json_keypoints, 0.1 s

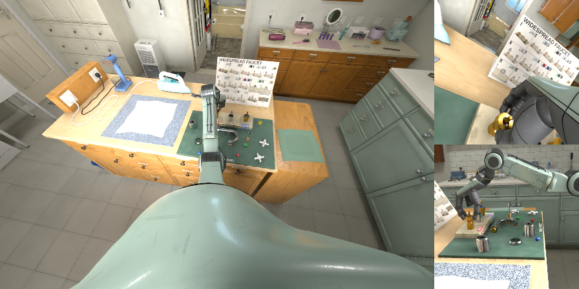R 799 -136 101, 1 0 -100, 82 -57 1, 29, tips 19 31 148, 31 79 149, 7 80 150, -13 51 68. Camera 97 -13 762, 55 -10 -83, -18 -98 0
{"arm": {"points": [797.4, -136.4, 220.7, 778.5, -122.1, 100.6, 818.9, -150.4, 101.0], "thumb": [19.5, 31.2, 148.3], "index": [31.4, 79.2, 149.4], "middle": [7.5, 79.9, 149.5], "ring": [-13.4, 50.7, 67.5]}}

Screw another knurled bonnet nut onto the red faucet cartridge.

{"arm": {"points": [798.3, -136.6, 212.6, 785.6, -124.9, 92.6, 811.5, -147.7, 92.7], "thumb": [21.4, 49.0, 143.9], "index": [29.9, 70.3, 147.3], "middle": [7.4, 71.9, 147.0], "ring": [-13.3, 50.5, 67.9]}}
